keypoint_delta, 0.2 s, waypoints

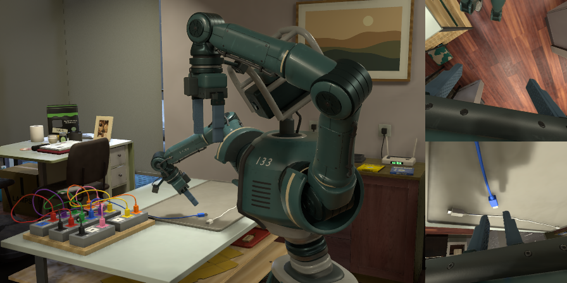R -80 565 1915, 59 79 14, -24 0 97, 24. L -12 162 1047, 0 100 0, 34 0 -94, 110. Base. Camera 633, 0 17 99, 100 1 0

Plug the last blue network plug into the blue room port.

R497528498524480506524480506 B500500500
